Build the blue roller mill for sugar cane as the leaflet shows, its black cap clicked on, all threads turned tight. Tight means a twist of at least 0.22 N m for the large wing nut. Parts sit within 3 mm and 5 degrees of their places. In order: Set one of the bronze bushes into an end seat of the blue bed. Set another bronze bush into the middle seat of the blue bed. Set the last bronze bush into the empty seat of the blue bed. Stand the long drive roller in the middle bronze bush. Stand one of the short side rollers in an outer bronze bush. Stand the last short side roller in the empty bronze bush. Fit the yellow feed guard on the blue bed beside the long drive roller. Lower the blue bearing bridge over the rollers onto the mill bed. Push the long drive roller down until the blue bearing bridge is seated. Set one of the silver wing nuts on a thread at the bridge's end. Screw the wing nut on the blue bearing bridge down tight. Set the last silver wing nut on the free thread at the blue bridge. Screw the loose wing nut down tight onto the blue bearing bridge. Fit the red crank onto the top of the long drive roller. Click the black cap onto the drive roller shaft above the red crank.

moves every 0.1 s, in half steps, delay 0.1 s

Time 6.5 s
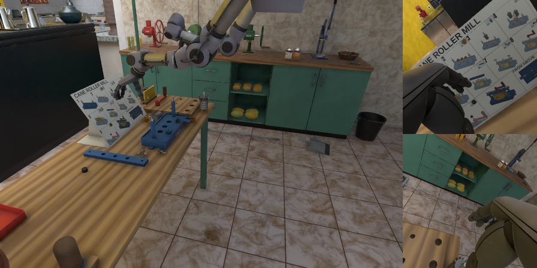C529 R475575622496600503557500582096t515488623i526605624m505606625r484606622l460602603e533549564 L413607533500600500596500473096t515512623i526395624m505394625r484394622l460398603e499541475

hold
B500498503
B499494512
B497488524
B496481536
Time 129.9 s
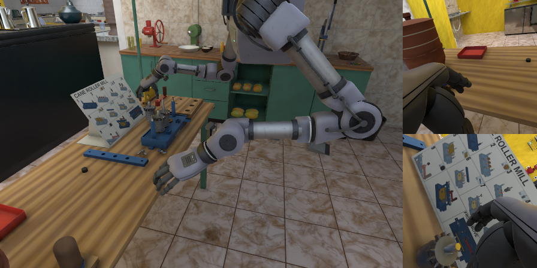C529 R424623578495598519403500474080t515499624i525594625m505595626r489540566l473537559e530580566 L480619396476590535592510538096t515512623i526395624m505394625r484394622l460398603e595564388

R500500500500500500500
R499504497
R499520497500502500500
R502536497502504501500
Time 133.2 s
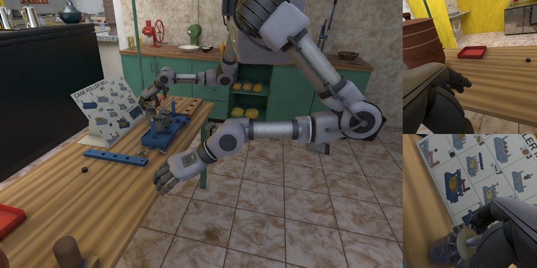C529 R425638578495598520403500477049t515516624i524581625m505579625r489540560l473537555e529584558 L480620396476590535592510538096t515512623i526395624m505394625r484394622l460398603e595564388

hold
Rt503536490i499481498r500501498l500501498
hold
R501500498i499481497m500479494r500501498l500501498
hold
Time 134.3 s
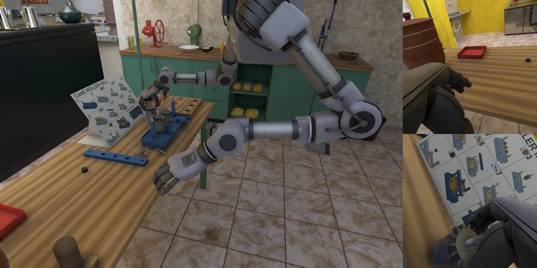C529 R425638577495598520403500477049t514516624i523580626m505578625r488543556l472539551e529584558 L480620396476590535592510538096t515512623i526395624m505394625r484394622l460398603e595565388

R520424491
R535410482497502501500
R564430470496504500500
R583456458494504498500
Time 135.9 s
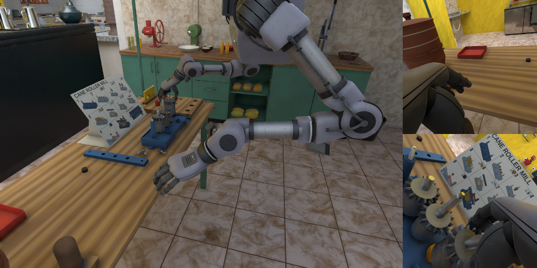C529 R455622562498599513402500482048t515515624i523579625m505578625r488543556l472539551e560574569 L480619396476590535592510538096t515512623i526395624m505394625r484394622l460398603e595564388

R497494501
R499494502
hold
hold
R497494501
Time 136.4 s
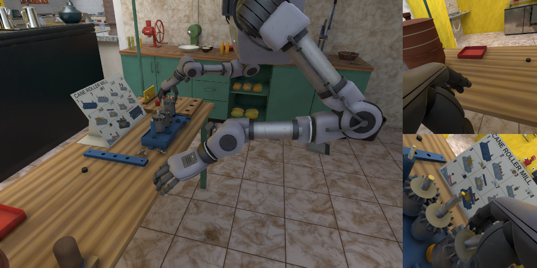C529 R455622563498599513402500482048t515515624i523579625m505578625r488543556l472539551e560574569 L481619396476590535592510538096t515512623i526395624m505394625r484394622l460398603e595564388

R495496497
R493500496498502499500
R493500496497504501500
R495500497
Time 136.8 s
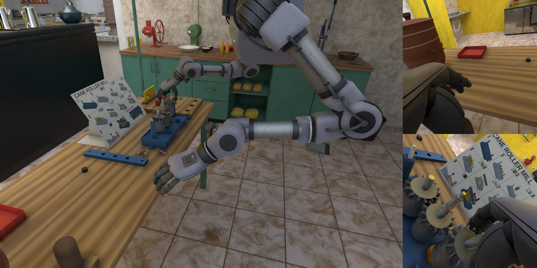C529 R454623562498599513401500483048t515515624i523579625m505578625r488543556l472539551e560576567 L480619396476590535592510538096t515512623i526395624m505394625r484394622l460398603e595564388

R495500497499502502500
R495498497500502500500
hold
R497496501
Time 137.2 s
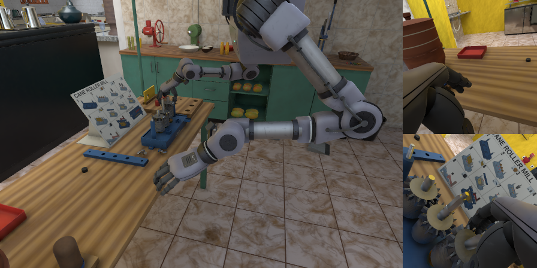C529 R453624561498599512401500485048t515515624i523579625m505578625r488543556l472539551e559578564 L481619396476590535592510538096t515512623i526395624m505394625r484394622l460398603e595564388

R499500502
R499504502
R500502500
R499502502
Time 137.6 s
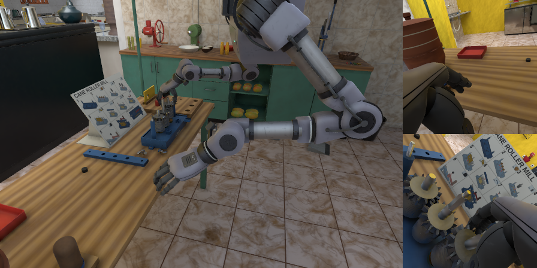C529 R453626561498599512401500485048t515515624i523579625m505578625r488543556l472539551e559579563 L481619396476590535592510538096t515512623i526395624m505394625r484394622l460398603e595564388

R499504502
R497504501
R498504499
R498502499
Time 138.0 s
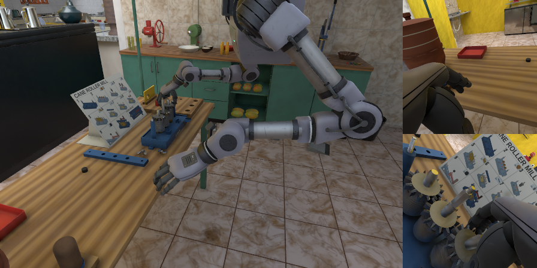C529 R453628561498599512401500485048t515515624i523579625m505578625r488543556l472539551e559580561 L481620396476590535592510538096t515512623i526395624m505394625r484394622l460398603e595564388

R499502502
R499502502
R499504502
R497504501
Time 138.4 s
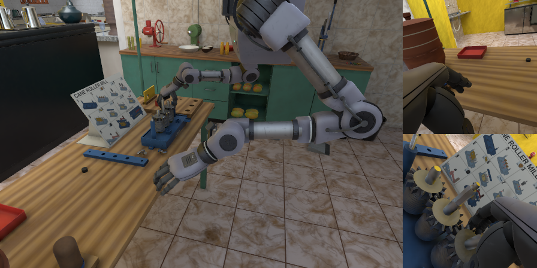C529 R454631561498599512401500485048t515515624i523579625m505578625r488543556l472539551e559580560 L480620396476590535592510538096t515512623i526395624m505394625r484394622l460398603e595564388

R497502501
R500502500
R500502500
hold
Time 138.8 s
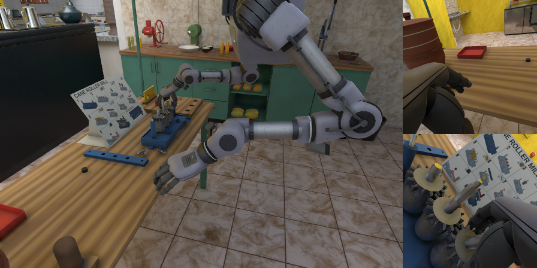C529 R453631561498599512401499485048t514515624i523579625m505578625r488543556l472539551e559580559 L480620396476590535592510538096t515512623i526395624m505394625r484394622l460398603e595564388

R501494498
hold
hold
hold
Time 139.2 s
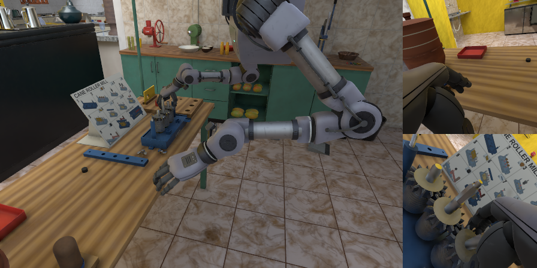C529 R453631561498599512401500485048t514515624i523579625m505578625r488543556l472539551e559580560 L480620396476590535592510538096t515512623i526395624m505394625r484394622l460398603e595565388

hold
hold
R500494500
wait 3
R497500501t503528494i499488498m500484496l500501500
Rt501510499i500496500m500495499
Rt500499500i500501500m500501500l500499500
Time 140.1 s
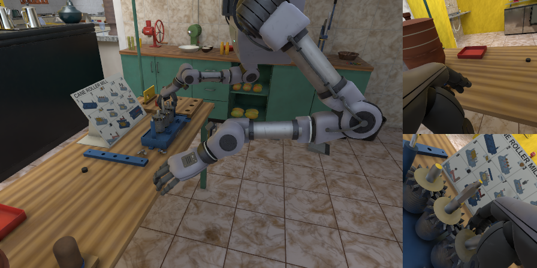C529 R453631561498599512401500485049t514514624i523579625m505578625r488543556l472540551e559580559 L480620396476590535592510538096t515512623i526395624m505394625r484394622l460398603e595564388

Rl500499500
Ri500501500m500501500
Rt501500500i500501500
Rt500498500i500503500m500502500
Rt501493500i501507500m500506500r500499503l500499502
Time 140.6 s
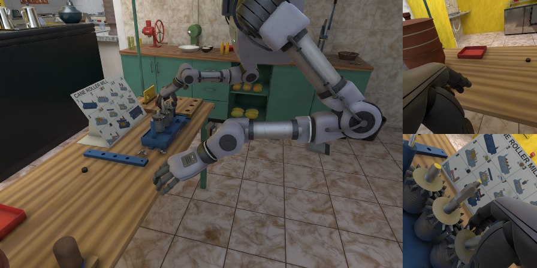C529 R453631561498599512401500485054t514512624i524581626m505580626r488543556l472539551e559580560 L480620396476590535592510538096t515512623i526395624m505394625r484394622l460398603e595564388

Rt501490499i501512499m500511499r500499505l500499504
Rt502490499i501511499r500499506l500500506
Rt501494500i500505500m500504500r500499506l500500506
Rt500500501i500499500r500499505l500499504
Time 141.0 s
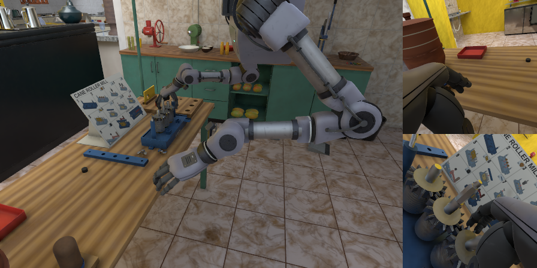C529 R453631561498599512401500485076t515501624i525593625m505590625r489541563l473538557e559580559 L480620396476590535592510538096t515512623i526395624m505394625r484394622l460398603e595564388

Ri500496501r500499504l500499503
Rt500503500i500497500
hold
hold
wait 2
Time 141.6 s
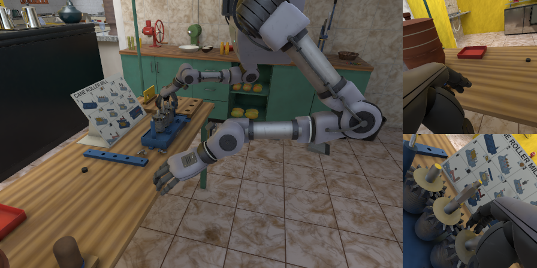C529 R453631561498599512401500485071t515504624i524589625m505589625r489540566l473538560e559580559 L480620396476590535592510538096t515512623i526395624m505394625r484394622l460398603e595564388

R500494500
R500472500
R501448503t500502500i500497500m500498500
R499438521500504500500t500506500i499494500m500495500
R497440543503508499500t500509500i499491500m500492500
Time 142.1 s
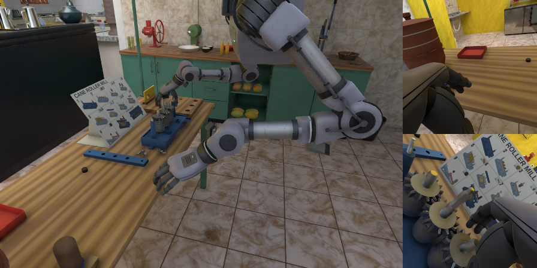C529 R453624562498599512401500485069t515505624i524588625m505589625r489540566l473538560e559576567 L480619396476590535592510538096t515512623i526395624m505394625r484394622l460398603e595564388

R493450571506512502500t500511500i499490500m500490500
R487460591507514500500t500511500i499489500m500489500
R487472603508518498500t500511500i499489500m500488500
R486476605510518499500t500509500i500495500m500495500
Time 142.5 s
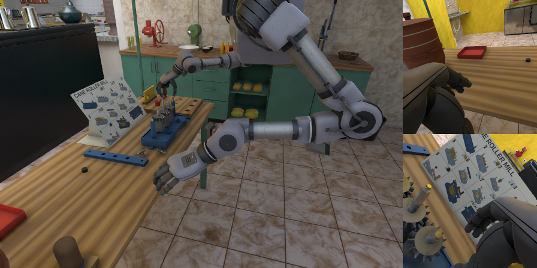C529 R452614578499599516400500494044t515517624i523575625m505577625r489540566l473538560e555556590 L480620396476590536592510538096t515512623i526395624m505394625r484394622l460398603e595564388

R486480605510518499500t500502500i500496500m500495500
R484482604510518499500t500502500
R484482608512520500500t500502500i500498500
R485484606512520500500t501510498i500495499m500494498r500500498l500500498
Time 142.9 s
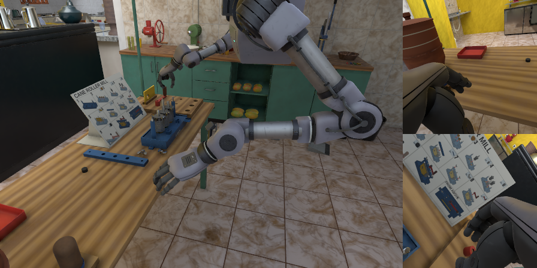C529 R448610600503597523400501508033t515522624i523570625m505570625r489540566l473538560e547534602 L480620396476590536592510538096t515512623i526395624m505394625r484394622l460398603e595564388

R489488607510520499500t500501500i500499500m500499500r500500501l500500501
R492490606510522499500r500500501l500500501
R496494611513522499500t499496501i500502501l500500501
R500502609514524497500
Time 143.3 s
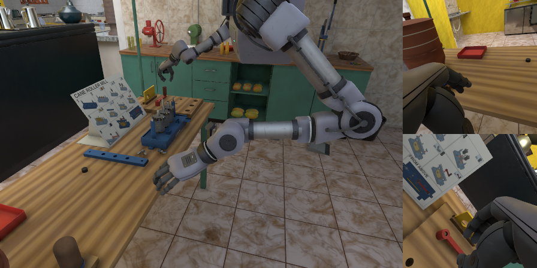C529 R446607623507595529403500523029t515525624i522568625m505569625r489540566l473538560e544533603 L480620396476590535592510538096t515512623i526395624m505394625r484394622l460398603e595564388

R505508608513524494500
R509514602512524496500
R512516600514524497500
R513520591513524494500
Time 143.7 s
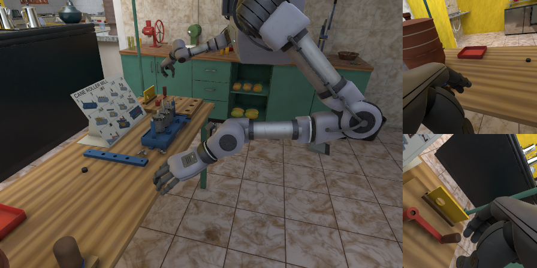C529 R448609648516592536409500541030t515524624i522569626m505569625r489540566l473538560e540548597 L480620396476590535592510538096t515512623i526395624m505394625r484394622l460398603e595564388

R512520571510520495500
R507514549508514495500
R505508527
R500504507503502499500
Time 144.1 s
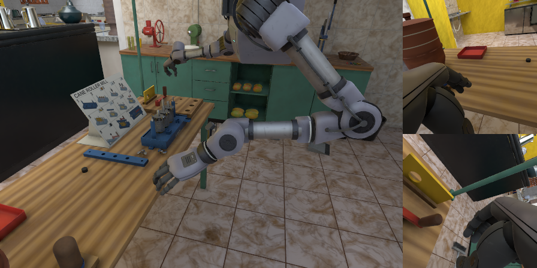C529 R450611659523590538414501551030t515524624i522569626m505569625r489540566l473538560e532555593 L480620396476590535592510538096t515512623i526395624m505394625r484394622l460398603e595564388

hold
hold
hold
hold
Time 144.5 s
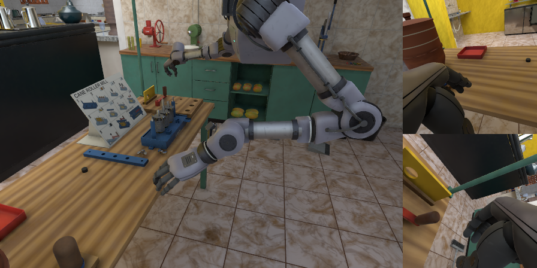C529 R450612660523589538414500551030t515524624i522569626m505569625r489540566l473538560e532555592 L480620396476590535592510538096t515512623i526395624m505394625r484394622l460398603e595564388

R501500498
hold
R501498498
hold
R500500500
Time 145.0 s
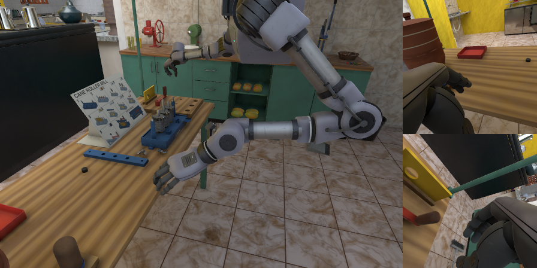C529 R451612659523589538414500551030t515524624i522569626m505569625r489540566l473538560e533555593 L480620396476590535592510538096t515512623i526395624m505394625r484394622l460398603e595564388

hold
B499498505
B497492518
B493485536
B491478552
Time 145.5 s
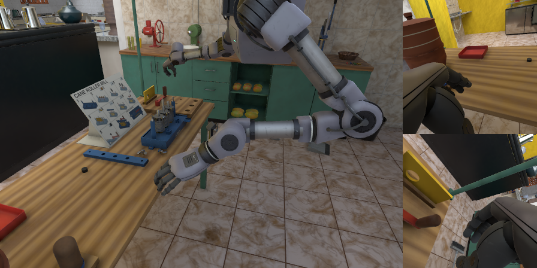C529 R445612658522589539412500548030t515524624i522569626m505569625r489540566l473538560e528555595 L483619396475590534591510541096t515512623i526395624m505394625r484394622l460398603e600564393

B489474561
B489473562
B490476555
B493483539
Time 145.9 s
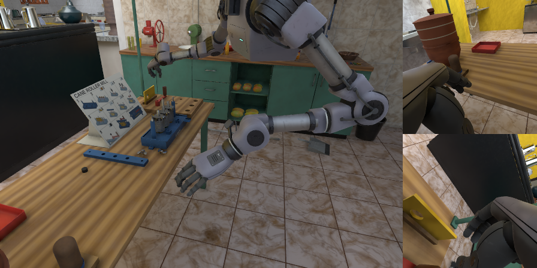C529 R418612649515589542406500533030t515524624i522569626m505569625r489540566l473538560e510555600 L500620397469590530583510556096t515512623i526395624m505394625r484394622l460398603e616564414

B496491521
hold
hold
hold
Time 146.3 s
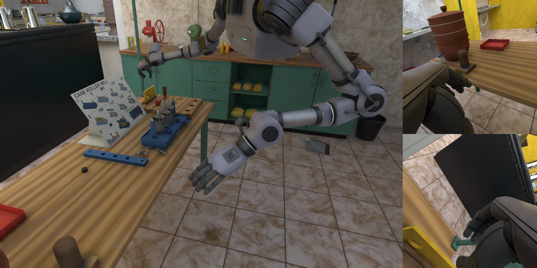C529 R410612645513589543404500527030t515524624i522569626m505569625r489540566l473538560e506555601 L506620398468590528579510560096t515512623i526395624m505394625r484394622l460398603e619564419

hold
hold
hold
R497520498
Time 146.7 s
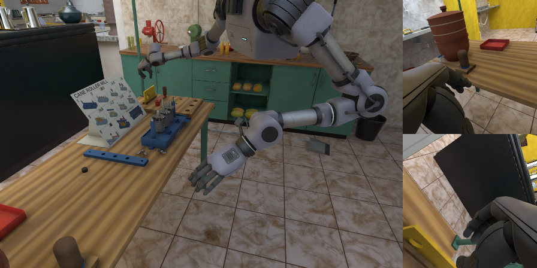C529 R410612645513589543404500528030t515524624i522569626m505569625r489540566l473538560e506555601 L505620398468590528579510560096t515512623i526395624m505394625r484394622l460398603e618564419

R492540495
R489548491502498501500
R491542492
R495524497
